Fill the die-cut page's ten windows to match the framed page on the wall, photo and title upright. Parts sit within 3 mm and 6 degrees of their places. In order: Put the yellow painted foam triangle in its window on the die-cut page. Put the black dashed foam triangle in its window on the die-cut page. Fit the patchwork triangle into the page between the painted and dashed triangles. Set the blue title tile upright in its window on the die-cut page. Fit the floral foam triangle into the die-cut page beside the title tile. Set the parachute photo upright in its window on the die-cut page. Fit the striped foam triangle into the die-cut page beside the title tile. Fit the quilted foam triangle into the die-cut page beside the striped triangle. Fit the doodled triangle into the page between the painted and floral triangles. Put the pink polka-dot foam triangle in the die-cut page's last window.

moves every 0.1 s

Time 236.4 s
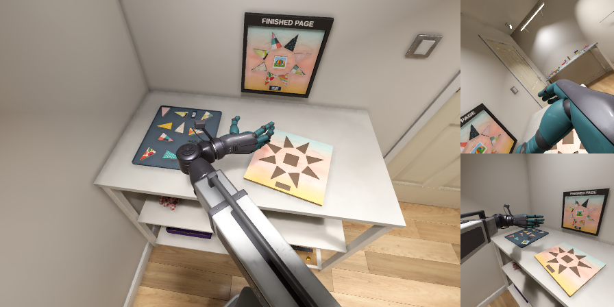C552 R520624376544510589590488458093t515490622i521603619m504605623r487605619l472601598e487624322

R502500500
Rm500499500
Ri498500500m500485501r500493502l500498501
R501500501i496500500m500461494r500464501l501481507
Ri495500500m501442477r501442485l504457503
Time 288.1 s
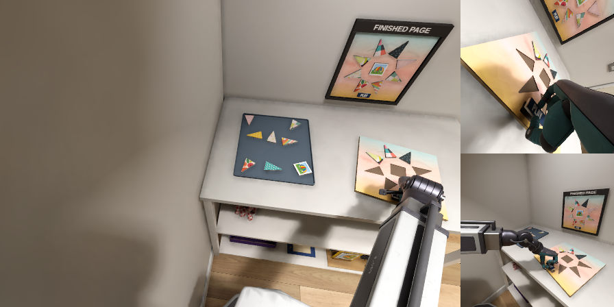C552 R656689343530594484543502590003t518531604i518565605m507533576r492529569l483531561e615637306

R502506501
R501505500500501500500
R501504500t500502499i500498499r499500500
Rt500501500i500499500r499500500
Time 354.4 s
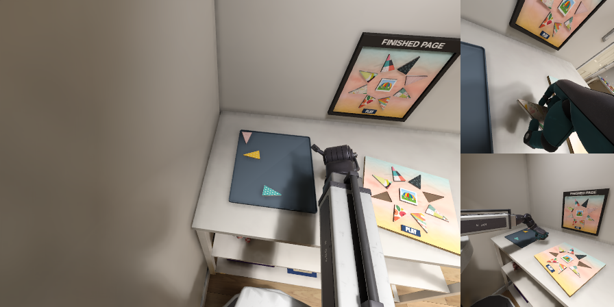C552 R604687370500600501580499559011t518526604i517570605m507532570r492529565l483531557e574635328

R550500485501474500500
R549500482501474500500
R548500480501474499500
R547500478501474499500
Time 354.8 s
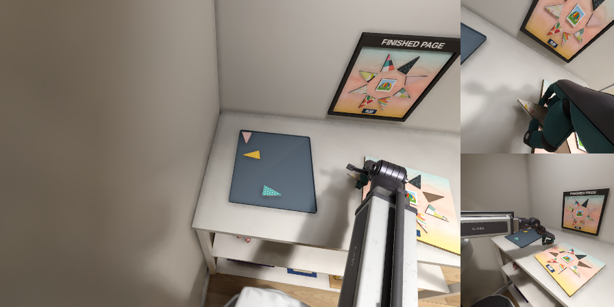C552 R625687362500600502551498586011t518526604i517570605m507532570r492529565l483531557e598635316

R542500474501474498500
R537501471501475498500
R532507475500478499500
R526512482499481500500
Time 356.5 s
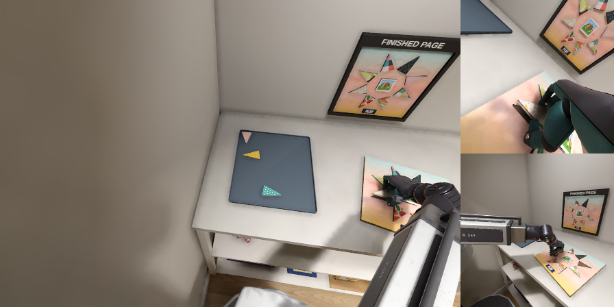C552 R643691349500600502511498599012t518526604i517571605m507533577r492530570l483531562e625638303

R499506500499498500500
R499507500
R500505500t500502499i500498499m500500501r499500500
Rt500501500i500499500m500500501r499500500
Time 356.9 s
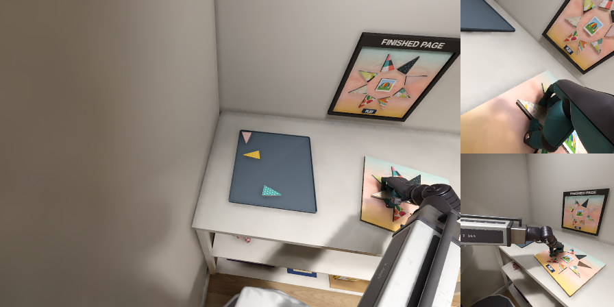C552 R642693349500600502510498600012t518526604i517571605m507533577r492530570l483531562e625640304

Rt500499500i500501500m500500499r500500499l500500499
R500501501m500500499r500500499l500500499
Rt500499500i500501500l501500500
Rt500498500i500501500l500500501
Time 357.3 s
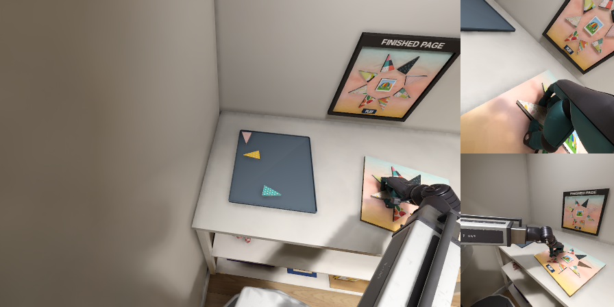C552 R642693349500600502510498600013t517525604i517572605m507533577r492530570l483531561e625640304

Rt500497501i500503500
R501500500m500500502r500500502l500500502
Ri500501500m500501506r500501503l500500504
Rt499499500m500502507l500501506
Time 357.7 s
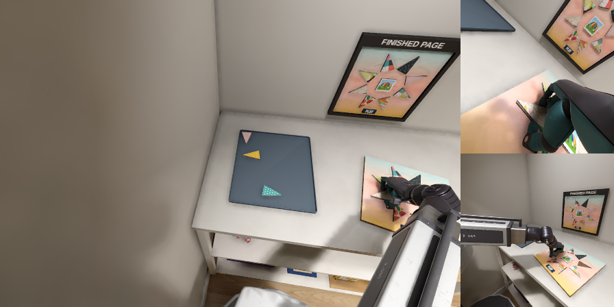C552 R642693349500600502510498600017t518522605i517575606m507534579r492530572l482531563e625640304

R500500500m500502507r500501503l500501506
R496500498r500501503l500501505
R493500496m500501503r499501503
R496500496
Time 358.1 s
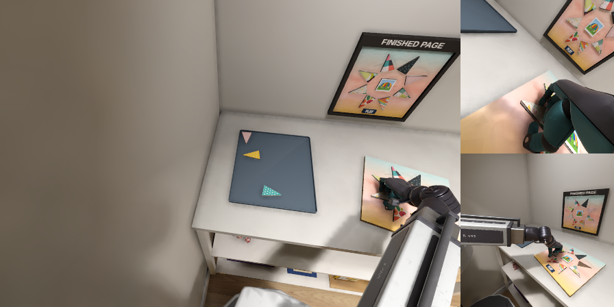C552 R640693347500600502510498600019t517522605i517574606m507536586r491532577l482532569e624640303

R501500497r500500502l500501502
R503500497
R503500497
hold
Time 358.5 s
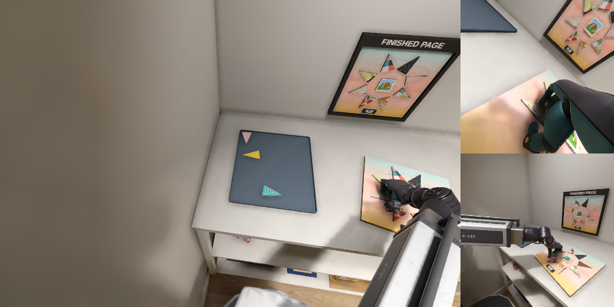C552 R641693346500600502510498600019t517522605i517575606m507536587r492532578l481532570e624640301

hold
R500498501
R500494502
R505490499
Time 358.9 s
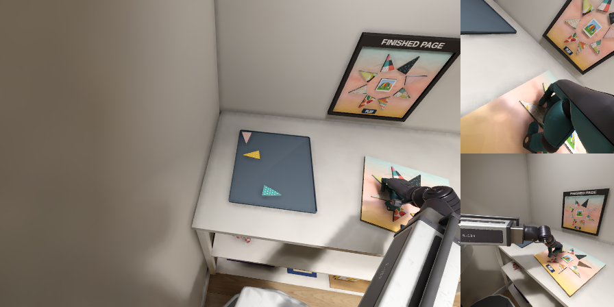C552 R641691346500600502510498600019t517522605i517574606m507536587r492532578l481532571e624639301

R510488494
R509491495
hold
hold
hold
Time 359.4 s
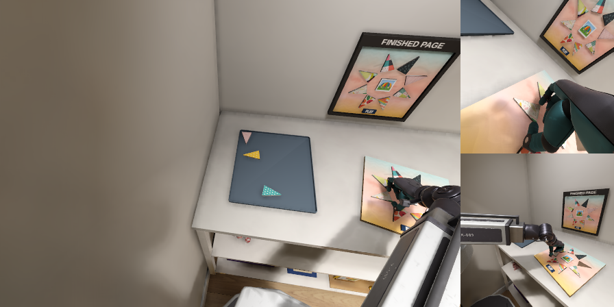C552 R644688345500600502510498600019t517522605i517574606m507536587r492532578l481532571e626636300

R486493510504495497500t500498501i500502500
R471487521507490495500
R461490529509486493500
R456497534510484493500t500499500
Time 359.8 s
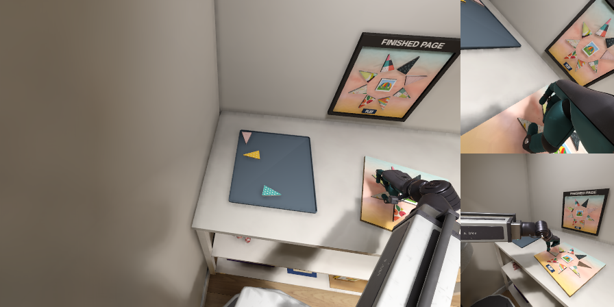C552 R636685351505599509499491600021t517520606i517576606m507536587r492532578l481532571e617635303

R453500536509483494500
R452501535508483494500
R452500533507483495500
R451500532505483497500
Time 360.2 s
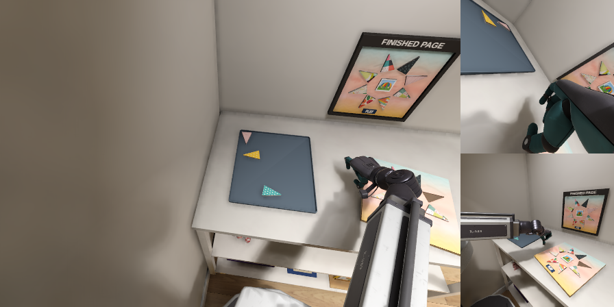C552 R612684368512596524470480593022t517519606i517576606m507536587r492532578l481532571e604637311

R451500532503484498500
R450500532502484498500
R450501533502483499500
R451501533501483499500
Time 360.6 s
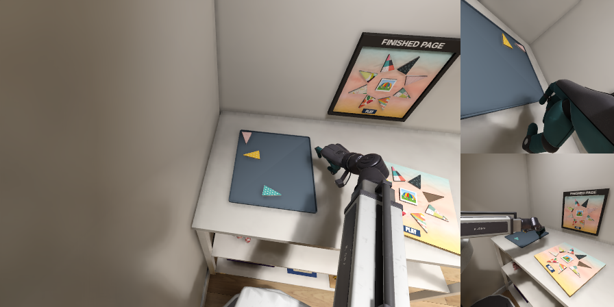C552 R590684382509595530447479582022t517519606i517576606m507536587r492532578l481532571e593638325

R451500533501483499500
R451500534501483499500
R452500534501483498500
R452500534501483498500
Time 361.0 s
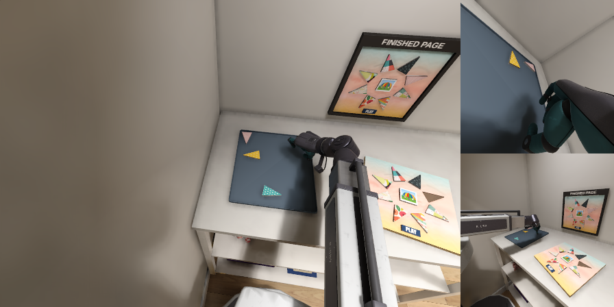C552 R568684397505595532427481566022t517519606i517576606m507536587r492532578l481532571e581638342

R452500534501483498500
R452500534501484497500
R452499534500484495500
R451499534500484494500
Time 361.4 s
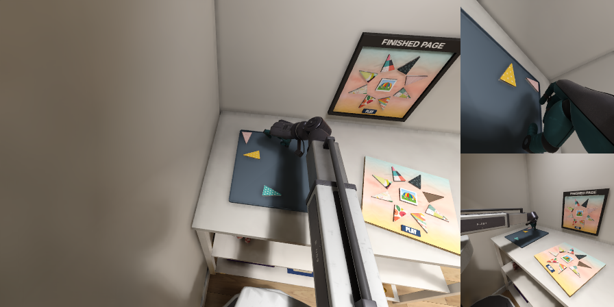C552 R546684412502594533412486546022t517519606i517576606m507536587r492532578l481532571e567637361

R451500534502484492500
R453501532502485491500
R463509525502489492500
R476516517502492494500
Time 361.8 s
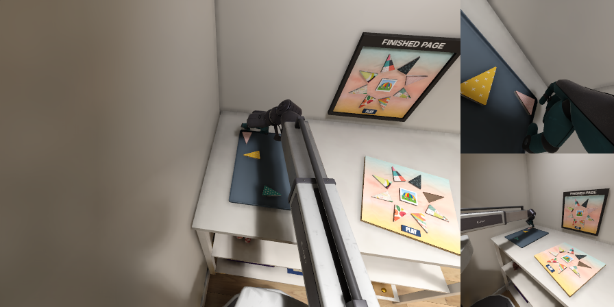C552 R526686425508593536403498526022t517519606i517576606m507536587r492532578l481532571e550636379

R489511509
R497503503
hold
hold
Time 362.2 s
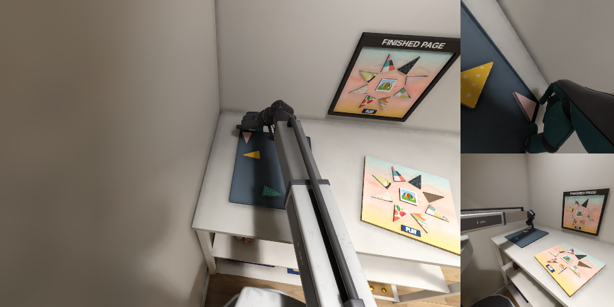C552 R523689428509592537402500522022t517519606i517576606m507536587r492532578l481532571e546639381

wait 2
R502499499
hold
R502499500
hold
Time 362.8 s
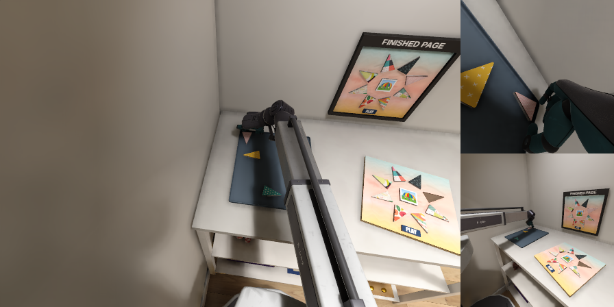C552 R523689427508592537403500522022t517519606i517576606m507536587r492532578l481532571e547639381

hold
hold
R506503494498503493500
R510507489497505487500
R507508492498503491500
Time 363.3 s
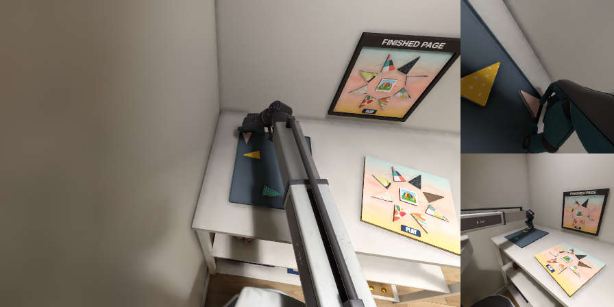C552 R526690425519592535404510526022t517519606i517576606m507536587r492532578l481532571e544638379

R503507498500501497500
R501505500
R501502500
R504502499
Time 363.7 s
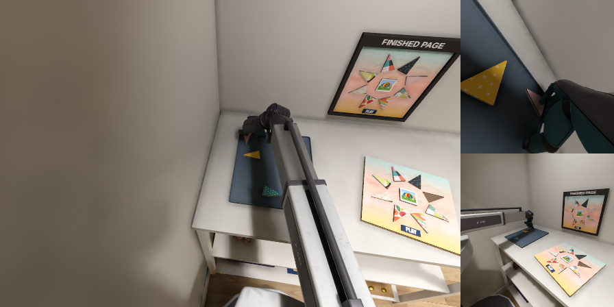C552 R526692424521591535404512527022t517519606i517576605m507536587r492532578l481532571e543639378

R508502498i500501500
R510501498
R509500499
R506496500
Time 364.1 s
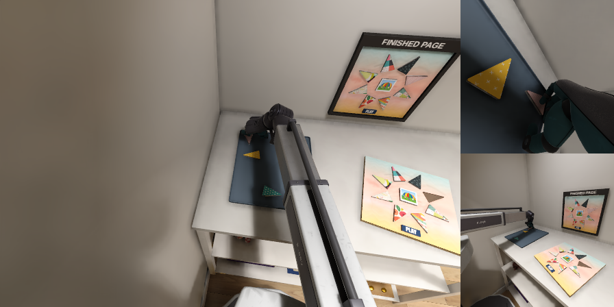C552 R529692424521591535404512527022t517519606i517577605m507536587r492532578l481532571e546639378

R502492501i499501501
R494491507501497506500
R487492513503495512500i500499500
R491496511502496510500i500499500
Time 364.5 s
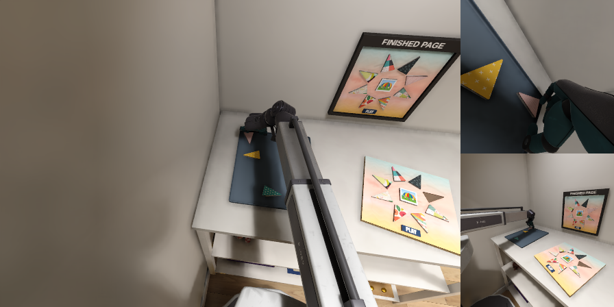C552 R526689427512592537403504523022t517519606i516577606m507536587r492532578l481532571e548638380

hold
hold
hold
hold
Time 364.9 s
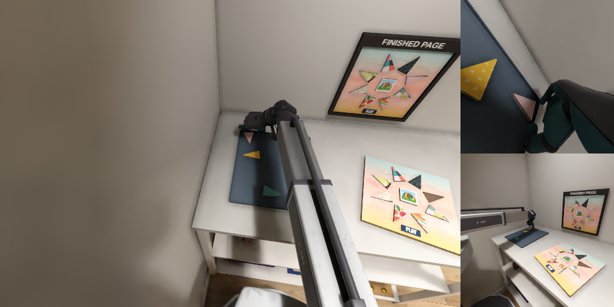C552 R525689428508592537402500522022t517519606i516577606m507536587r492532578l481532571e549639381

R494505498500495500500
R489511497500490500500
R492513498500492500500
R498512499t500501499i500498499
